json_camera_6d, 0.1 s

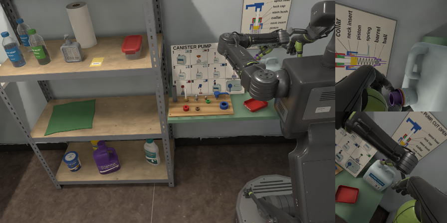R 570 -243 1233, 8 76 65, -4 -64 76, 96, tips 15 -12 123, 21 106 124, 4 106 125, -13 107 122, -28 104 102. L 513 -317 1549, -48 50 72, -36 63 -68, 14, tips 16 -26 125, 16 -65 126, 7 -45 63, -10 -43 56, -22 -42 51. Base. Camera 1742, -9 -76 -65
{"right": {"position": [0.570, -0.243, 1.233], "rotation": [-0.996, 0.089, 0.022, -0.041, -0.645, 0.763], "gripper": 0.096, "thumb": [0.015, -0.012, 0.123], "index": [0.021, 0.106, 0.124], "middle": [0.004, 0.106, 0.125], "ring": [-0.013, 0.107, 0.122], "little": [-0.028, 0.104, 0.102]}, "left": {"position": [0.513, -0.317, 1.549], "rotation": [0.799, 0.589, 0.122, -0.364, 0.634, -0.682], "gripper": 0.014, "thumb": [0.016, -0.026, 0.125], "index": [0.016, -0.065, 0.126], "middle": [0.007, -0.045, 0.063], "ring": [-0.010, -0.043, 0.056], "little": [-0.022, -0.042, 0.051]}, "base": [0.000, 0.000, 0.000]}

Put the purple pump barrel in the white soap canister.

{"right": {"position": [0.570, -0.243, 1.233], "rotation": [-0.996, 0.088, 0.021, -0.040, -0.644, 0.764], "gripper": 0.096, "thumb": [0.015, -0.012, 0.123], "index": [0.021, 0.106, 0.124], "middle": [0.004, 0.106, 0.125], "ring": [-0.013, 0.107, 0.122], "little": [-0.028, 0.104, 0.102]}, "left": {"position": [0.513, -0.317, 1.548], "rotation": [0.799, 0.589, 0.122, -0.364, 0.634, -0.682], "gripper": 0.023, "thumb": [0.016, -0.019, 0.125], "index": [0.016, -0.074, 0.126], "middle": [0.007, -0.044, 0.068], "ring": [-0.010, -0.041, 0.059], "little": [-0.022, -0.040, 0.054]}, "base": [0.000, 0.000, 0.000]}
